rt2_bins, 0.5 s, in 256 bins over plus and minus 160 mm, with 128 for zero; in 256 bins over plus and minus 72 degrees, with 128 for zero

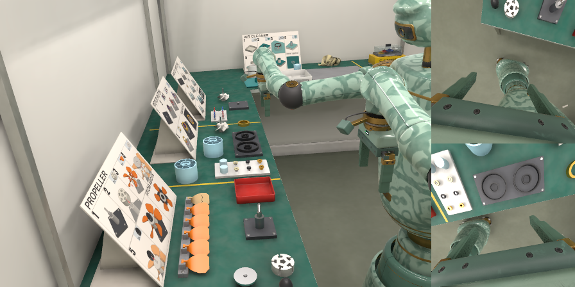R 450 -517 182, 0 0 -100, 0 -100 0, 110. L 291 191 260, 0 0 -100, 0 -100 0, 110. Base. Camera 637 944 716, 2 -91 -42, -100 1 -7

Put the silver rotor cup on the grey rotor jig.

0 128 128 128 128 128 128 0 128 128 128 128 128 128 0 176 111 143
